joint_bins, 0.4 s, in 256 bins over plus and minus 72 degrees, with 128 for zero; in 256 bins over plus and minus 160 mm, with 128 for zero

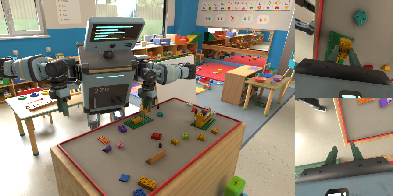R joints 151 58 -105 114 -71 94 -58, 449 -289 167, 1 0 -100, 92 39 0, 42. L joints 125 46 -87 130 97 -93 24, 383 165 80, 0 0 -100, 88 48 0, 30. Torso joints 366. Base. Camera 1383 -243 598, -85 35 -38, 37 93 2

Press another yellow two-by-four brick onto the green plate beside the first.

128 128 128 128 128 128 128 98 125 126 127 131 124 130 125 0 128 128 128 128
